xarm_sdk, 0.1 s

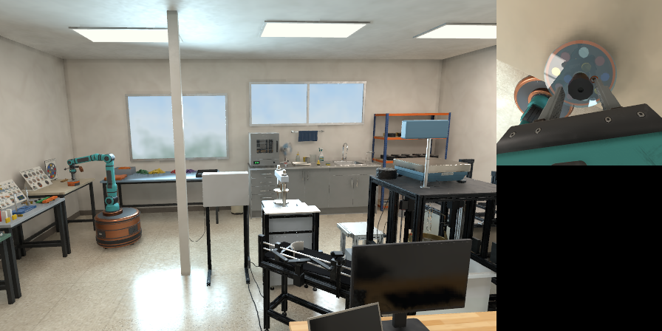R 547 -212 107, 0 0 -100, 47 -88 0, 58. Base. Camera -444 4397 897, -33 -93 -16, -94 33 -1
arm.set_servo_cartesian([546.8, -211.6, 106.8, -179.9, 0.1, 28.3])
arm.set_gripper_position(444)
base.move(0.0, 0.0, 0.0)

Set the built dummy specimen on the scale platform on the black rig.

arm.set_servo_cartesian([555.0, -215.3, 106.5, -179.9, 0.1, 28.3])
base.move(-5.3, 2.5, 0.0)
